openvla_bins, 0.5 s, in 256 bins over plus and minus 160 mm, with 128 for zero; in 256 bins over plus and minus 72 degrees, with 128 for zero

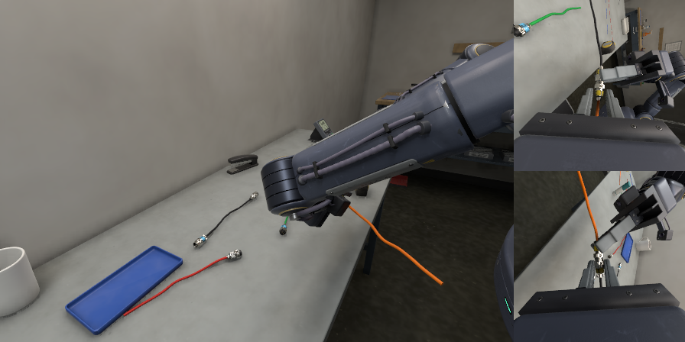R 176 44 603, -64 74 -20, -65 -66 -36, 17. L 175 58 564, 59 16 79, 50 -84 -19, 24. Camera 1275, -2 -92 -40

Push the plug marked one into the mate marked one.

128 128 128 128 128 128 0 128 129 123 128 128 128 44
